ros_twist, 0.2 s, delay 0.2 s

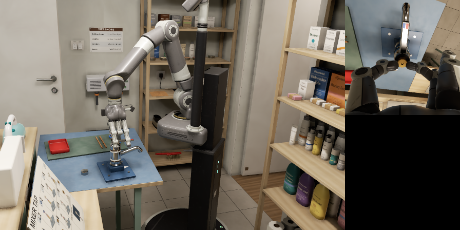R 265 400 184, -3 2 -100, -78 62 3, 17, tips 0 -22 158, 30 107 171, 0 18 160, -30 98 175. Base. Camera -563 1661 834, 37 -87 -33, -91 -40 5

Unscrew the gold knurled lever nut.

twist: {linear: {x: 0.000, y: 0.000, z: 0.000}, angular: {x: 0.00, y: 0.00, z: 1.92}}
gripper: {position: 0.002}
thumb: {thumb_x: 0.000, thumb_y: 0.000, thumb_z: 0.000}
index: {index_x: 0.000, index_y: 0.000, index_z: 0.000}
middle: {middle_x: 0.000, middle_y: 0.000, middle_z: 0.000}
ring: {ring_x: 0.000, ring_y: 0.000, ring_z: 0.000}
cmd_vel: {linear: {x: 0.000, y: 0.000}, angular: {z: 0.00}}
